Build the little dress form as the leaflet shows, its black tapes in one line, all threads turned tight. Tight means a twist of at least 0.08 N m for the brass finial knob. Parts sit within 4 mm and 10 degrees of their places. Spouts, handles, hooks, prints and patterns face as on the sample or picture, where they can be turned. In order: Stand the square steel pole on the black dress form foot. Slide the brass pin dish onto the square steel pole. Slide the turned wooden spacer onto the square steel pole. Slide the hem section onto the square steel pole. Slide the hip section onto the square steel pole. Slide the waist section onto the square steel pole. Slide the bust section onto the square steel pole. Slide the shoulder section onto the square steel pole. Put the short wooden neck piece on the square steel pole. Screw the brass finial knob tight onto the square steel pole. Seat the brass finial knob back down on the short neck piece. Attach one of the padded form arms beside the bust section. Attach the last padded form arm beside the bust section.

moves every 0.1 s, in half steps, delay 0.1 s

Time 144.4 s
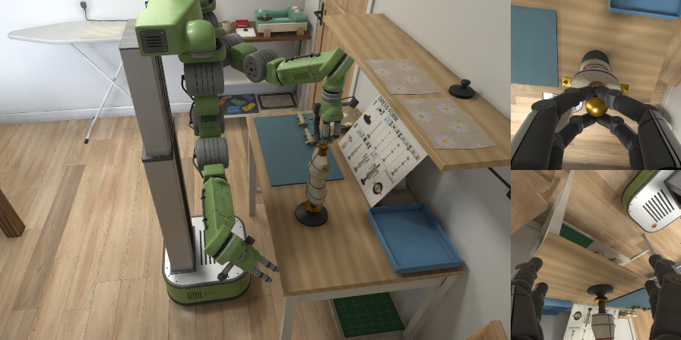C541 R501731408530586542425494566126t518426647i518574647m482574647r482426647e469667457 L557670479500600500522500402000t520506645i518491645m482495644r482508644e506632533

Lt499496497i500509495m500507496r500492496
L494500505t499507500i500497499m500494500r500504500
Lt499514501i500489501m500486502r500512502
Lt499514502i500487502m500484503r500513503
Lt498513502i500488502m500485503r500514503
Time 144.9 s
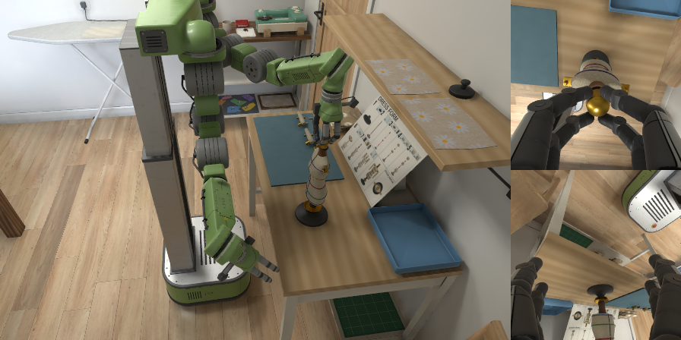C541 R501731408530586542425494566126t518426647i518574647m482574647r482426647e469667457 L557670479500600500522500403012t520515645i518486645m482487645r482513645e506632533

Lt498506501i500495501m500494501
Lt499501500r500502500
L494496505500492500500t500498500m500501500r500499500
L494496505500450500500i500501500r500498500
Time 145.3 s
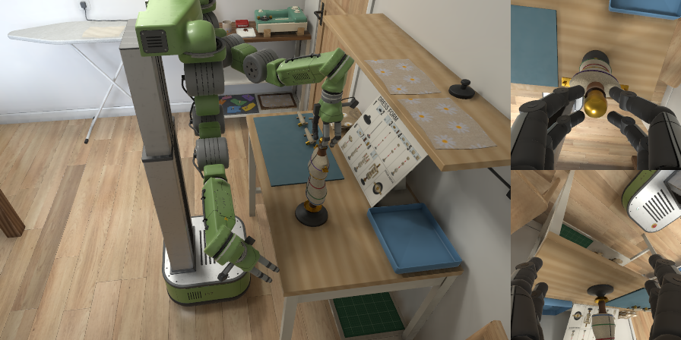C541 R501731408530586542425494566126t518426647i518574647m482574647r482426647e469667457 L557670479500600500523500403028t518523646i518478646m482478647r482523647e506633533

L495498503500406500500r500498500
L497498503500382500500
L496498505500378500500
L496498505500376500500
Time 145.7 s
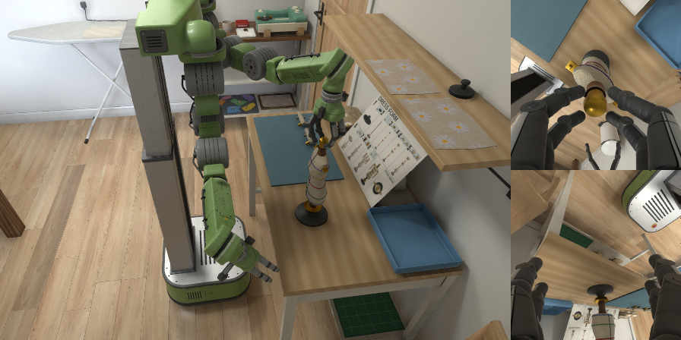C541 R501731408530586542425494566126t518426647i518574647m482574647r482426647e469667457 L557670479500600500579500438026t518521646i518479646m482479647r482521647e506630533

L494500505500376500500
L495498503500378500500
L495498503500378500500
Re501502496 L495498503500378500500e497478501
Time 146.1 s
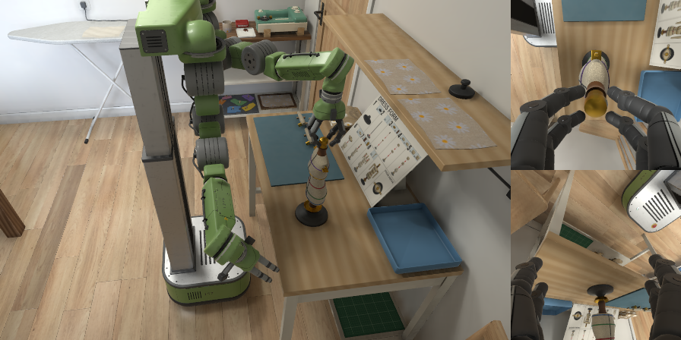C541 R501731408530586542425494566126t518426647i518574647m482574647r482426647e469667457 L557670479500600500597500522026t518521646i518479646m482479647r482521647e505626534

L496498505500378500500e498494499
L497498503500378500500e501504498
L497498503500378500500
L495498503500376500500e499494497
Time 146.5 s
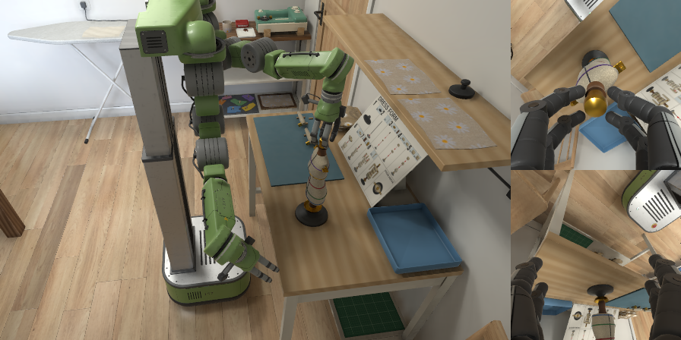C541 R501731408530586542425494566126t518426647i518574647m482574647r482426647e469667457 L557670479500600500544500590026t518521646i518479646m482479647r482521647e504624535

L494496505500376500500e501502498
L494498505500376500500e501504498
L497498503498378499500e501498498
L497500503498378499500e501498498
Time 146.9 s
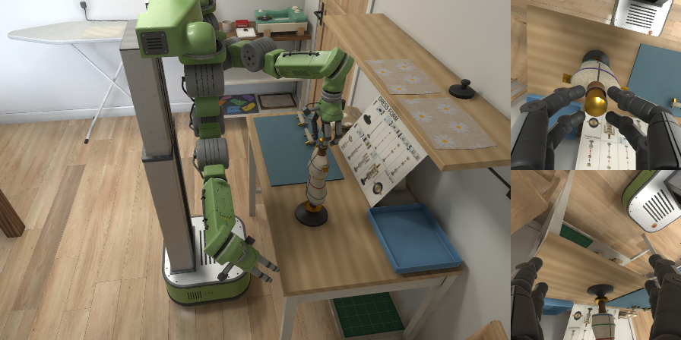C541 R501731408530586542425494566126t518426647i518574647m482574647r482426647e469667457 L557670479500600500458500591026t518521646i518479646m482479647r482521647e504623535

L496500505500376500500t500498500i500502500m500502500r500498500e501498498
L496498505500376500500t500497499i500505499m500506498r500494498e501498498
L495498503500378500500t500498500i500501500m500503500r500497500e501500496
L495498503500378500500t500496500i500504500m500505500r500495500e501502496
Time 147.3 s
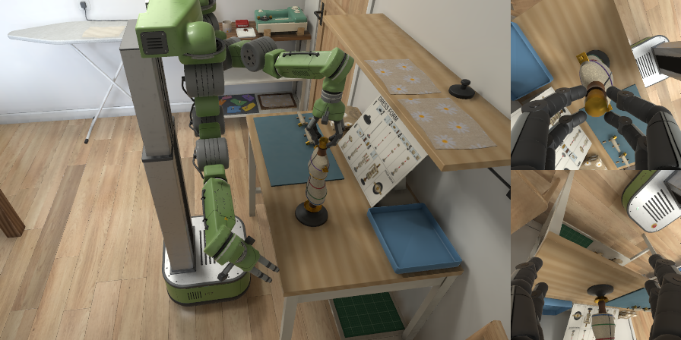C541 R501731408530586542425494566126t518426647i518574647m482574647r482426647e469667457 L557670480500600500403500524021t518519646i518482646m482482646r482518646e504623535

L495496503500386500500i500503501
L497500503500426500500t500496500i500504500m500504500r500495500e500492500
L497498503499478497500t500496500i500505500m500505500r500495500
L497498503499544497500t500496500i500505500m500505500r500495500
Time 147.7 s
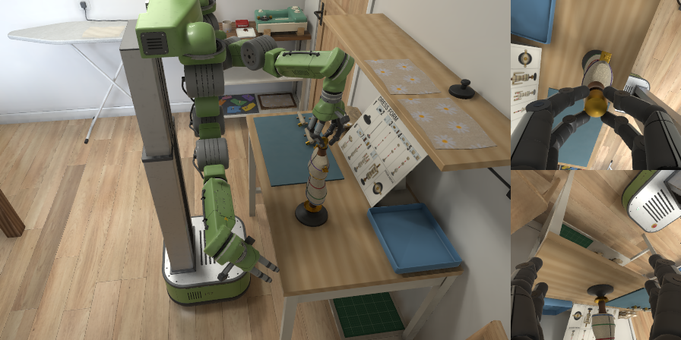C541 R501731408530586542425494566126t518426647i518574647m482574647r482426647e469667457 L557670479500600500408500460014t518515646i518485647m482486646r482514647e504622535

L494498505500596500500t500496500i500505500m500505500r500498500
L494500505502620501500t500498499i500504498m500503498r500496498
L497500503500622500500t500494497i500511495m500510495r500488495
L497500503500622500500t500489495i500517492m500516492r500481491
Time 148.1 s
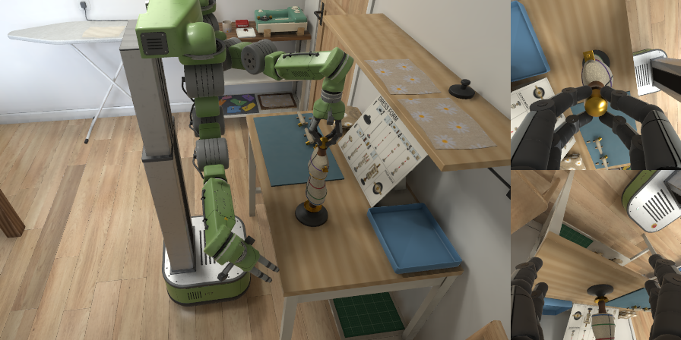C541 R501731408530586542425494566126t518426647i518574647m482574647r482426647e469667457 L557670480500600500403500525009t519513646i518488647m482489646r482512647e504625534

L497498503500624500500t500488495i500518492m500517492r500481491
L495498503500622500500t500488495i500518492
L495498503500622500500i500519491m500512495r500487494
L494498505500622500500t499489495e501502498
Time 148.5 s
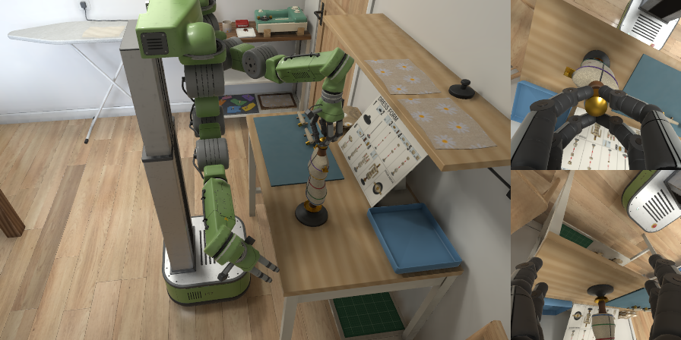C541 R501731408530586542425494566126t518426647i518574647m482574647r482426647e469667457 L557670479500600500459500591004t520510645i518489646m482494644r482507645e505629534

L494498505500624500500i500517492m500514494r500485493
L494500505500624500500e501502498
L494500505501624498500e499500496
L496500505501622498500
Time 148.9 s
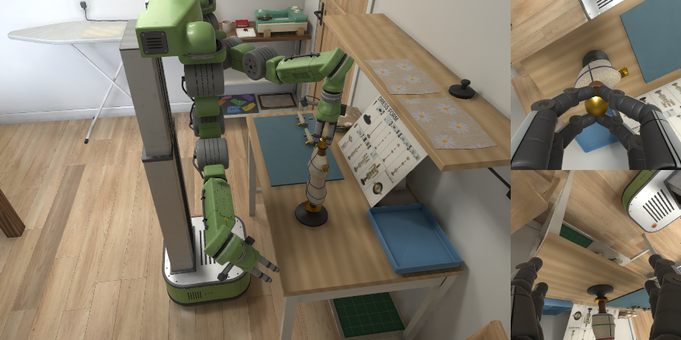C541 R501731408530586542425494566126t518426647i518574647m482574647r482426647e469667457 L557670479500600500545500589002t520509645i518490645m482495644r482507645e505630533

L497500503500622500500
L497500503500624500500
L496500505500624500500
L494500505500622500500
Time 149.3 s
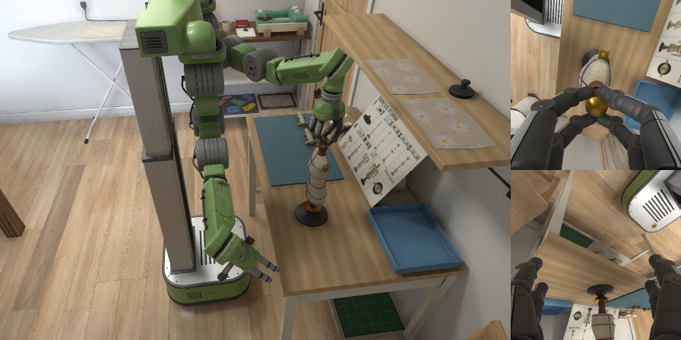C541 R501731408530586542425494566126t518426647i518574647m482574647r482426647e469667457 L557670479500600500598500521002t520509645i518490645m482495644r482507645e506631533

L495500503500622500500
L495500503500622500500
L497500503501624498500
L496500505501624498500
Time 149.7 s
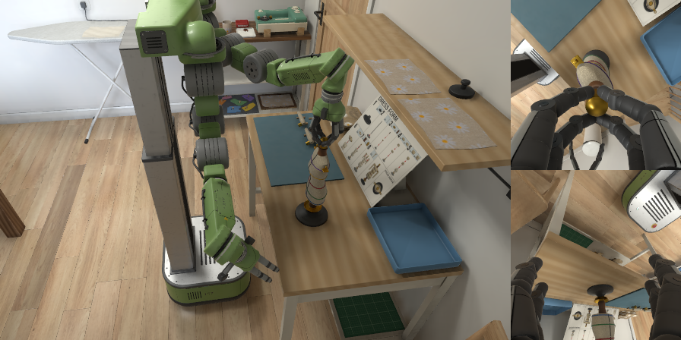C541 R501731408530586542425494566126t518426647i518574647m482574647r482426647e469667457 L557670479500600500578500437002t520509645i518490645m482495644r482507645e506633533

L494500505500616500500
L494500505500574500500
hold
hold
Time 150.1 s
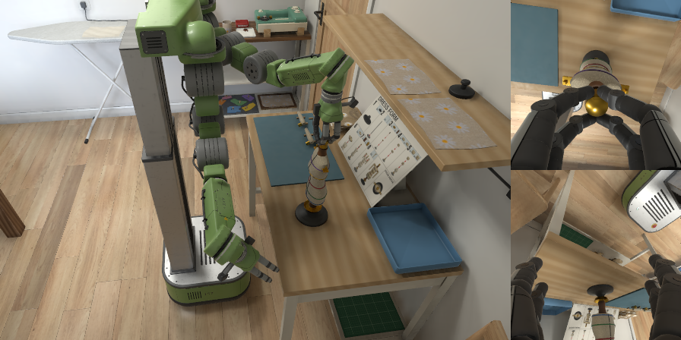C541 R501731408530586542425494566126t518426647i518574647m482574647r482426647e469667457 L557670479500600500523500403002t520509645i518490645m482495644r482507645e506633532

hold
L495498503500500500500t499493496i500514493m500511494r500487493
Lt499501499i500504497m500500498r500497498
Lt499509501i500493500m500489501r500509501
Lt499512502i500489501m500485502r500514502
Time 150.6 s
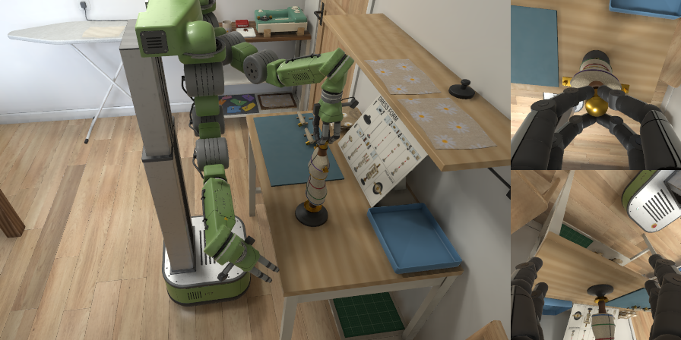C541 R501731408530586542425494566126t518426647i518574647m482574647r482426647e469667457 L557670479500600500522500402003t520509645i518490645m482494644r482507645e506633532

L496498505t499512502i500488502m500484503r500515502
Lt499508502i500491502m500490502r500512502
Lt499502501i500497501m500496501r500504501
Lt500499500r500499500
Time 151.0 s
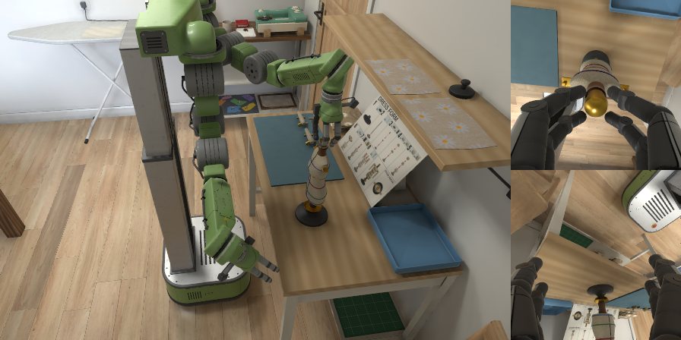C541 R501731408530586542425494566126t518426647i518574647m482574647r482426647e469667457 L557670479500600500522500403027t519522647i518479647m482479646r482521647e506633532

L494498505500472500500m500501500r500498500
L494498505500426500500
L495498503498392499500
L495498503498378499500
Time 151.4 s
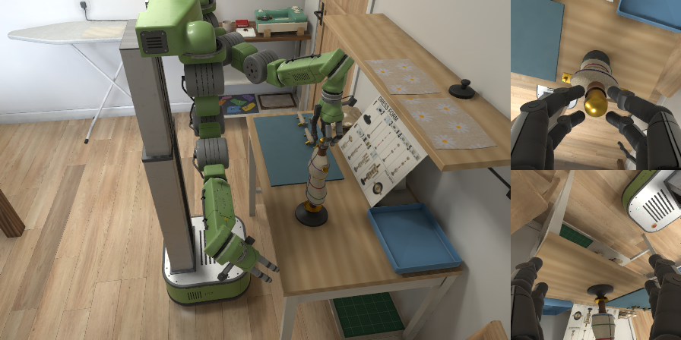C541 R501731408530586542425494566126t518426647i518574647m482574647r482426647e469667457 L557670479500600500545500411026t519521647i518478647m482479647r482521647e506633532

L494498505500376500500
L494498505500376500500
L494498505500378500500
L494498505500378500500
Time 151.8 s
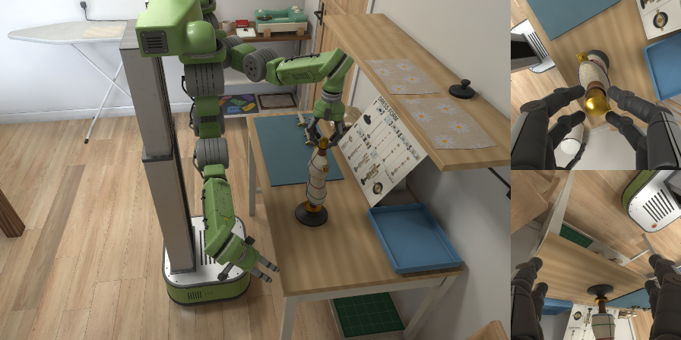C541 R501731408530586542425494566126t518426647i518574647m482574647r482426647e469667457 L557670479500600500598500478026t519521647i518478647m482479647r482521647e506631533

L496498505500378500500
L497500503500378500500
L497498503500378500500
L495498503498378499500
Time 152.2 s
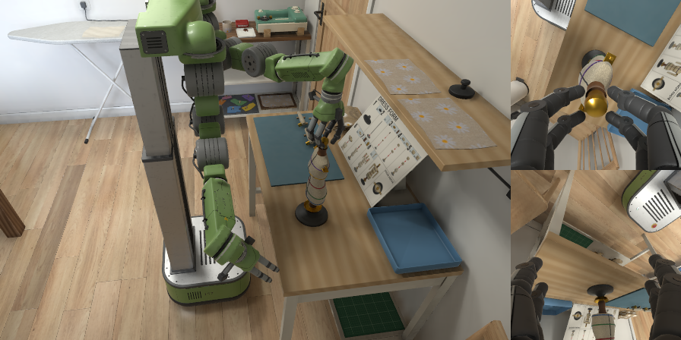C541 R501731408530586542425494566126t518426647i518574647m482574647r482426647e469667457 L557670479500600500578500562026t519521647i518478647m482479647r482521647e505627534

L495496503498376499500e497488501
L494498505500376500500e501498498
L496498505500378500500e501500498
L497498503498378499500e501500498
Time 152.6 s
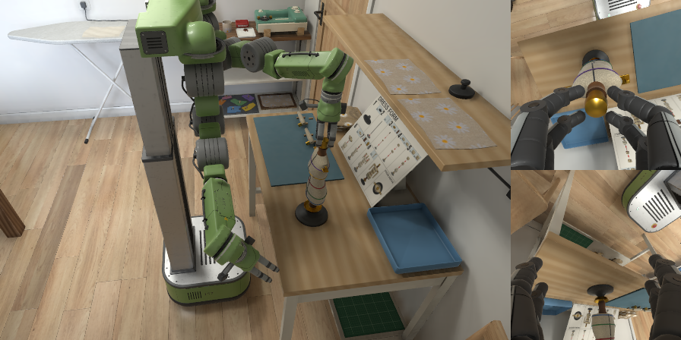C541 R501731408530586542425494566126t518426647i518574647m482574647r482426647e469667457 L557670479500600500501500600026t519521647i518478647m482479647r482521647e504624535

L497500503498376499500e501500498
L495498503500376500500e501498498
L494498505500378500500t500498499i500503499m500503499r500497499e501498498
L495498503500378500500t500494498i500510497m500509497r500490497e501498498
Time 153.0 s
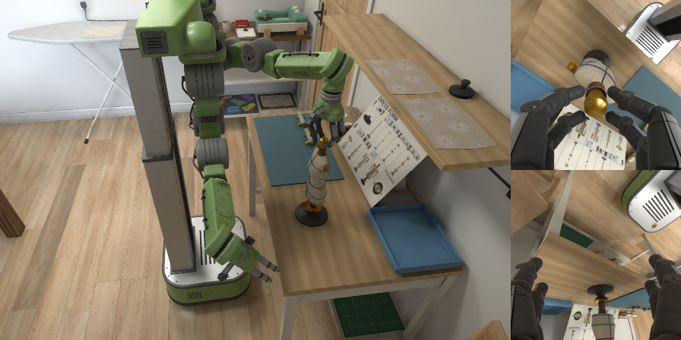C541 R501731408530586542425494566126t518426647i518574647m482574647r482426647e469667457 L557670479500600500423500563026t519521647i518478647m482479647r482521647e504624535

L497500503498378499500t500495500i500506500m500505500r500495500e501500498
L497498503498376499500r500496501
L496500505500404500500t500498501i500502501m500501501r500498501
L495496503500450500500t500496500i500504500m500503500r500496500
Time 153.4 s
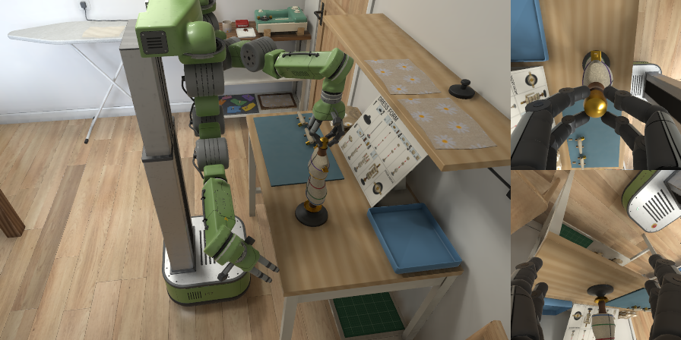C541 R501731408530586542425494566126t518426647i518574647m482574647r482426647e469667457 L557670479500600500402500480015t519516646i518485646m482484646r482515646e504622535

L495498503500512500500t500496500i500505500m500504500r500495500
Re501498496 L495498503498574499500t500496500i500499500r500499500e504524495
L497498503500610500500t499500500i500501499m500499500
L496500505500622500500t500496498i500509496m500506497r500492496
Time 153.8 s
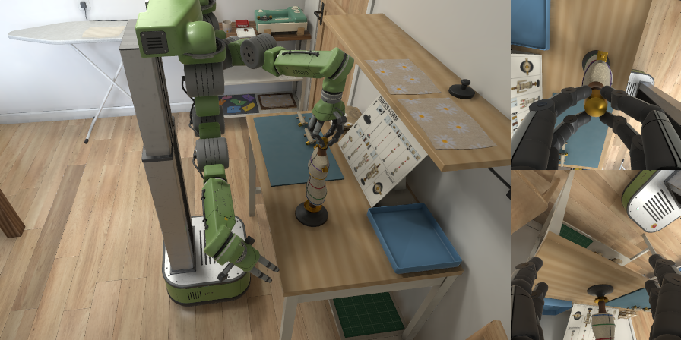C541 R501731408530586542425494566126t518426647i518574647m482574647r482426647e469667457 L557670479500600500402500482009t519512646i518487647m482487646r482513647e504622535

Re501498496 L497500503500624500500t500492496i500517493m500513494r500484493e504528493
L496502505500622500500t500488494i500520491m500518491r500480490
L495500503500622500500m500516493r500482492
L495500503500624500500
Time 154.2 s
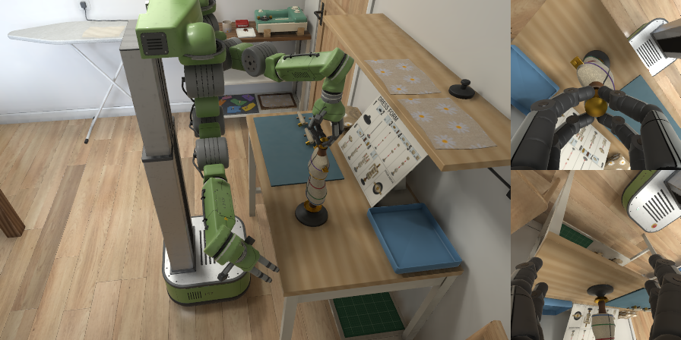C541 R501731408530586542425494566126t518426647i518574647m482574647r482426647e469667457 L557670479500600500424500564001t519509645i518491645m482492644r482509645e505628534

L495498503500624500500
L494500505500622500500
L496500505501622498500
L496500505500622500500
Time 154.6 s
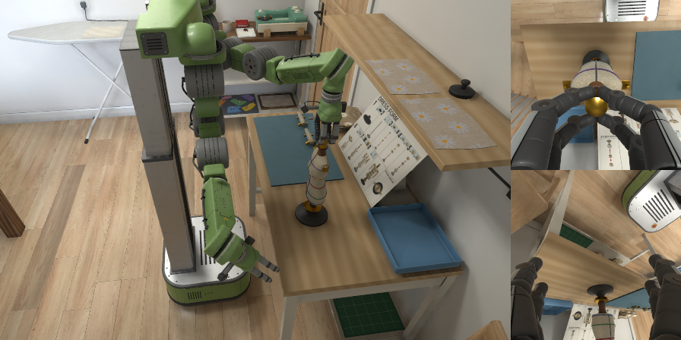C541 R501731408530586542425494566126t518426647i518574647m482574647r482426647e469667457 L557670479500600500502500600001t519508644i518492645m482493644r482508645e506631533

L495500503500622500500
L497500503500622500500
L495500503500624500500
L496500505500624500500
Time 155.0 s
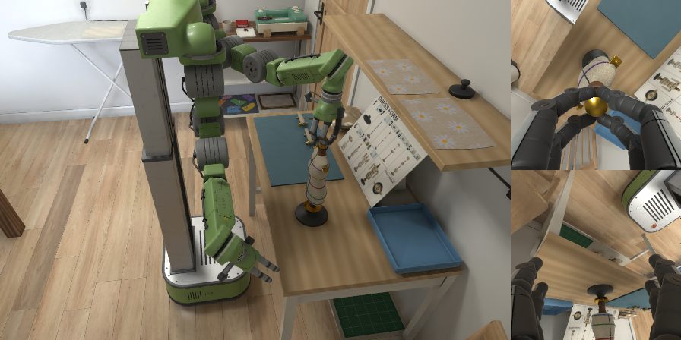C541 R501731408530586542425494566126t518426647i518574647m482574647r482426647e469667457 L557670479500600500579500561001t519508644i518492645m482493644r482508645e506632533

L496500505500622500500
L497500503501622498500
L495500503501622498500
L494500505500624500500
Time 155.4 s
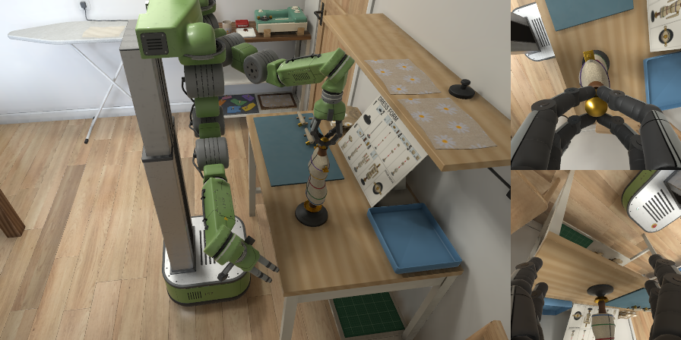C541 R501731408530586542425494566126t518426647i518574647m482574647r482426647e469667457 L557670479500600500597500477001t519508644i518492645m482493644r482508645e506633532

L494500505500624500500
L497500503500622500500
L495500503500596500500
L494500505500550500500
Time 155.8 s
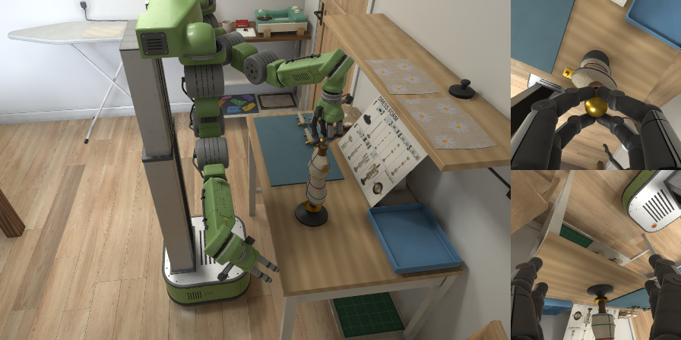C541 R501731408530586542425494566126t518426647i518574647m482574647r482426647e469667457 L557670479500600500543500410001t519508644i518492645m482493644r482508645e506633532

hold
hold
L497500503500534500500
L497500503500564500500
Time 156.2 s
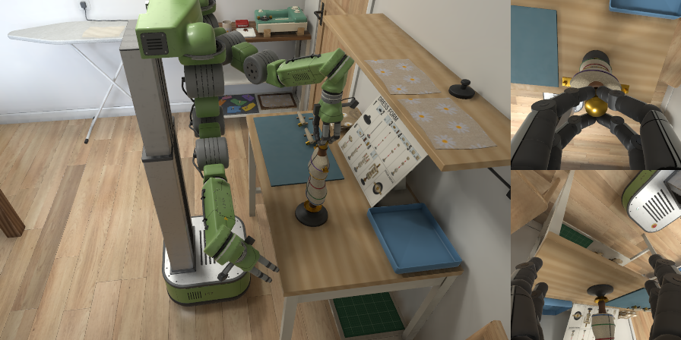C541 R501731408530586542425494566126t518426647i518574647m482574647r482426647e469667457 L557670479500600500522500402000t519508644i518491645m482493643r482508645e506633532

L494500505498550499500
hold
hold
hold
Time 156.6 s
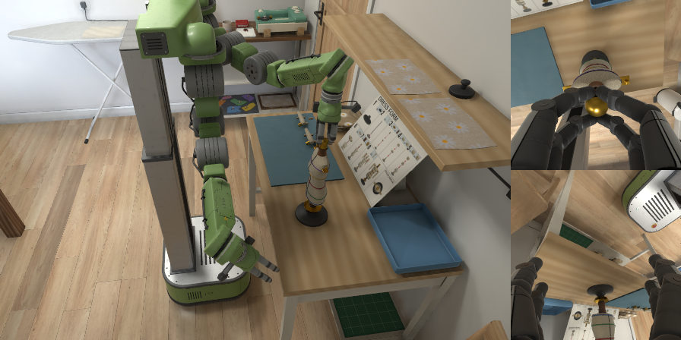C541 R501731408530586542425494566126t518426647i518574647m482574647r482426647e469667457 L557670479500600500492500400000t520507644i518491645m482495643r482508645e506634532

Lt499494498i500514494m500508496r500486494
Lt499502500i500504498m500499500r500497498
Lt499511502i500492501m500488503r500508501
L497500503t499514503i500488502m500484504r500513502
Lt499514503i500487502m500483504r500514502
Lt499509502i500490502m500490502r500511502
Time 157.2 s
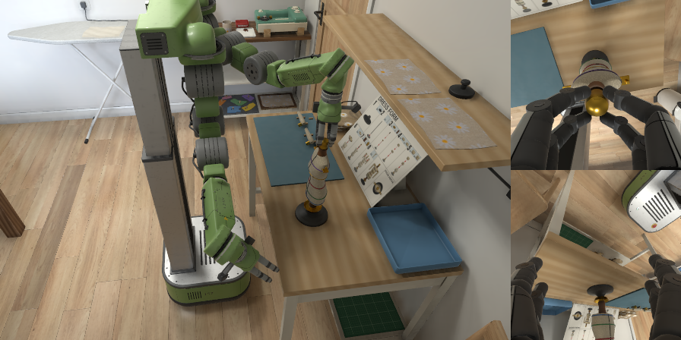C541 R501731408530586542425494566126t518426647i518574647m482574647r482426647e469667457 L557671479500600500491500400018t519518646i518484646m482484646r482516646e506634532

Lt499502500i500497500m500497500r500504500
L494496505r500499500
L494496505501476498500t500498500r500498500
L494496505500434500500i500501500
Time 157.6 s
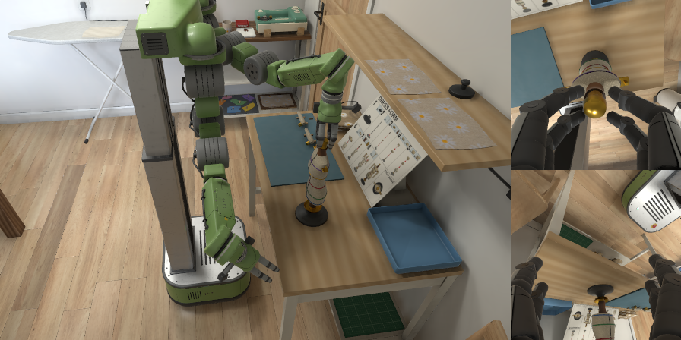C541 R501731408530586542425494566126t518426647i518574647m482574647r482426647e469667457 L557670479500600500493500400027t518522647i518478647m482479647r482522647e506634532

L494498505500402500500t500499500
L494498505500390500500
L494500505500390500500
L494498505500390500500
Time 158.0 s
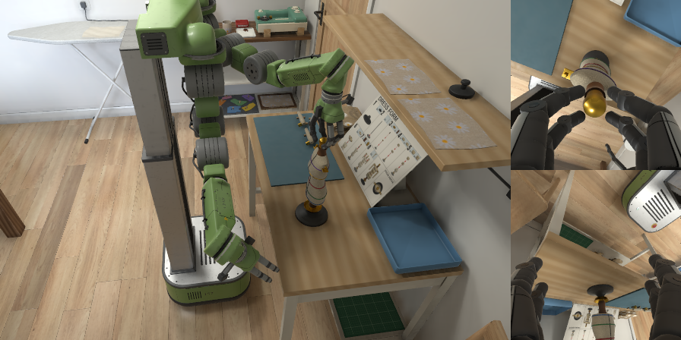C541 R501731408530586542425494566126t518426647i518574647m482574647r482426647e469667457 L557670479500600500558500419026t518521647i518479647m482479647r482521647e506634532

L494498505500390500500
L495498503500390500500
L494498505500390500500t500498499i500503499m500503499r500497499
L496498505500388500500t500493498i500509497m500509497r500490497
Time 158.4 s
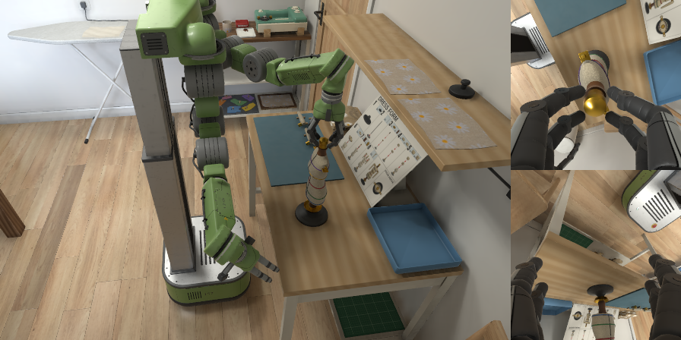C541 R501731408530586542425494566126t518426647i518574647m482574647r482426647e469667457 L557670479500600500599500485025t518521647i518479647m482479647r482521647e506632533

L496498505498390499500t500495500i500505500m500505500r500495500
L495498503498390499500i500503501m500503501r500497501
L495498503500414500500t500498501i500501501m500501501r500498501
L495498503500456500500t500496500i500504500m500504500r500496500
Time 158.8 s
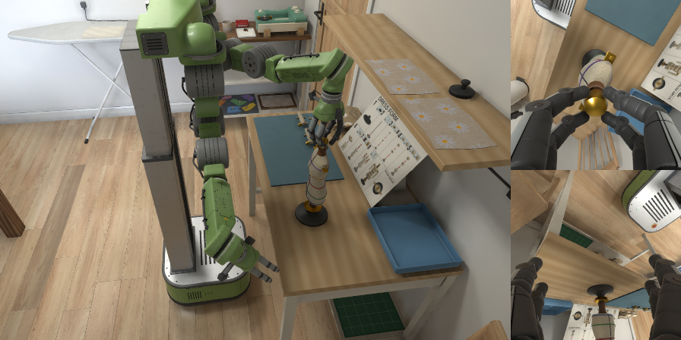C541 R501731408530586542425494566126t518426647i518574647m482574647r482426647e469667457 L557670479500600500580500560015t518516646i518484646m482484646r482515647e505629534

L497498503500508500500t500495500r500495500
L496500505500558500500t500495500i500504500m500504500r500495500
L496498505500586500500t500498499i500503499m500502499r500497499
L494500505500596500500t500495497i500510496m500509496r500490495
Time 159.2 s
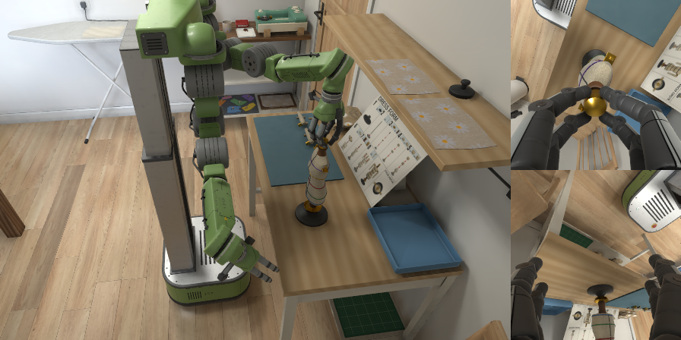C541 R501731408530586542425494566126t518426647i518574647m482574647r482426647e469667457 L557670479500600500588500547008t519511647i518487647m482488646r482512647e505628534

L495500503500596500500t500490495i500517492m500515493r500483491
L495500503500596500500t500487495i500520491m500518492r500480491
L497498503500598500500
L497498503500598500500t498492496r500484493
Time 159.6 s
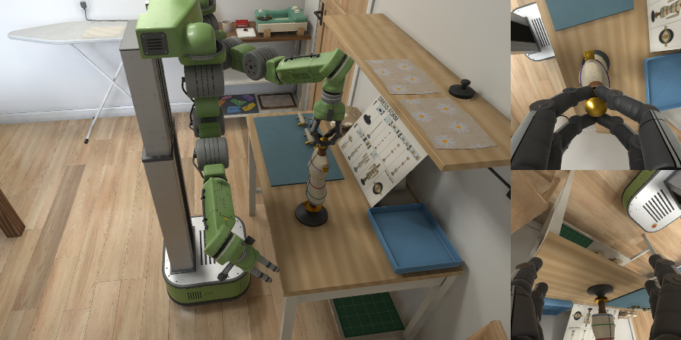C541 R501731408530586542425494566126t518426647i518574647m482574647r482426647e469667457 L557670479500600500598500479000t520505644i518490645m482495643r482507644e506630533

L496498505499596497500t498493496i500518492r500483492
L496498505499596497500i500519492m500510495r500481491
L497498503500598500500
L495496503500598500500
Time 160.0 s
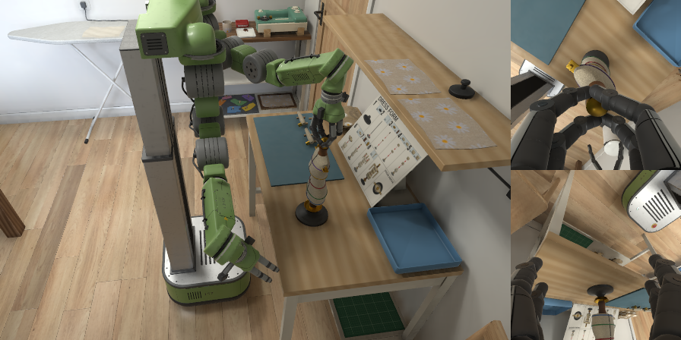C541 R501731408530586542425494566126t518426647i518574647m482574647r482426647e469667457 L557670480500600500562500422000t522499641i518489645m482501641r482511646e506633533

L493496502500578500500
L493498502500540500500t497497499i500519492m500507497r500478490
L493498502500512500500
hold
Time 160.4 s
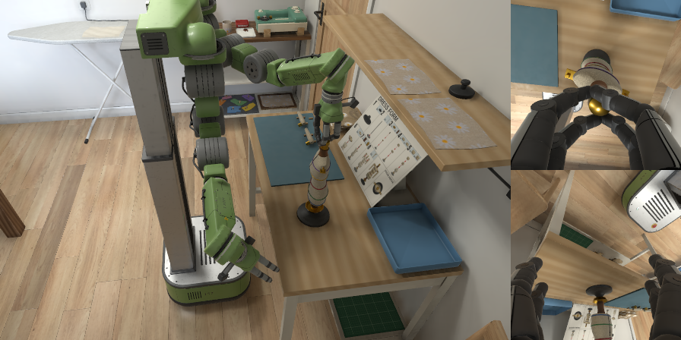C541 R501731408530586542425494566126t518426647i518574647m482574647r482426647e469667457 L557670479500600500523500403000t521499642i518490646m482501642r482511647e506633532

L494500505t497497499i500520491m500508496r500477489
Lt497496499
hold
Li500521491
Lt499499499i500518492m500505497r500480491
Lt499509502i500506497m500494501r500493496
Lt499520504i500492500m500480504r500507499
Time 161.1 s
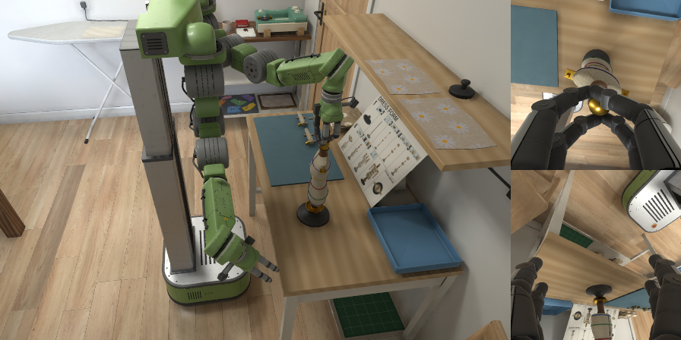C541 R501731408530586542425494566126t518426647i518574647m482574647r482426647e469667457 L557670479500600500523500403000t521499642i518490646m482501642r482511647e506633532

Lt499523504i500486500m500477504r500512499
Lt498524505i500487501m500480504r500512500
Lt498522504m500490502r500506499
Lt498520504
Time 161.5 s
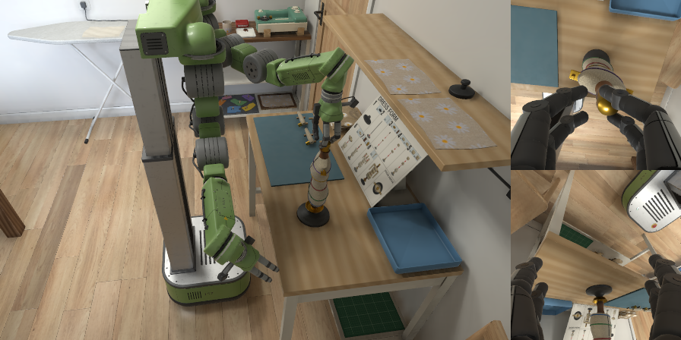C541 R501731408530586542425494566126t518426647i518574647m482574647r482426647e469667457 L557670479500600500523500403016t521513643i518480646m482480646r482525647e506633532

Lt497519504m500499500
Lt497518504r500494498
Lt497511503i500501500m500502499r500496498
Lt498498500i500509497m500510497r500487497
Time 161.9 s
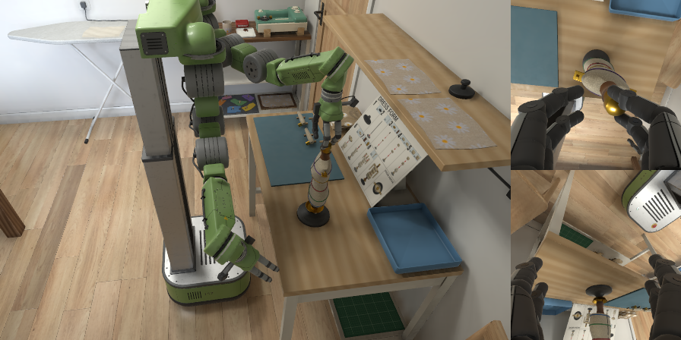C541 R501731408530586542425494566126t518426647i518574647m482574647r482426647e469667457 L557669480501600500523500403028t520521645i518477646m482477647r482534647e506633533

Lt498490497i500519493m500519493r500476493
L495490503t498489497i500519493m500519493r500474493
L495462503t498500501i500507498m500507498r500484496
L503444511501486498500t499508503i500495502m500495502r500493499
